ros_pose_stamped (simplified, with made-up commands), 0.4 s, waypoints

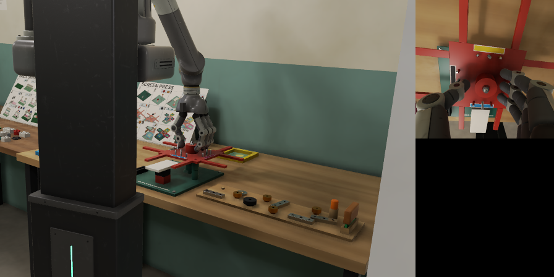R 497 -21 915, -2 -5 -100, -19 -98 6, 64, tips 0 -44 176, 30 41 178, 0 43 178, -30 41 177. Base. Camera -848 -532 1267, 92 31 -22, 33 -94 5
pose: {position: {x: 0.4969, y: -0.0206, z: 0.9146}, orientation: {x: 0.995, y: -0.096, z: -0.008, w: 0.028}}
gripper: {position: 0.0636}
thumb: {thumb_x: 0.0000, thumb_y: -0.0440, thumb_z: 0.1759}
index: {index_x: 0.0303, index_y: 0.0407, index_z: 0.1777}
middle: {middle_x: 0.0000, middle_y: 0.0429, middle_z: 0.1780}
ring: {ring_x: -0.0303, ring_y: 0.0411, ring_z: 0.1774}
base: {forward: 0.0000, left: 0.0000, turn_left: 0.000}

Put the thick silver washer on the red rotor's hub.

pose: {position: {x: 0.4962, y: -0.0208, z: 0.9578}, orientation: {x: 0.995, y: -0.096, z: -0.008, w: 0.028}}
gripper: {position: 0.0553}
thumb: {thumb_x: 0.0000, thumb_y: -0.0402, thumb_z: 0.1761}
index: {index_x: 0.0303, index_y: 0.0381, index_z: 0.1784}
middle: {middle_x: 0.0000, middle_y: 0.0383, middle_z: 0.1780}
ring: {ring_x: -0.0303, ring_y: 0.0386, ring_z: 0.1779}
base: {forward: -0.0001, left: 0.0000, turn_left: -0.001}
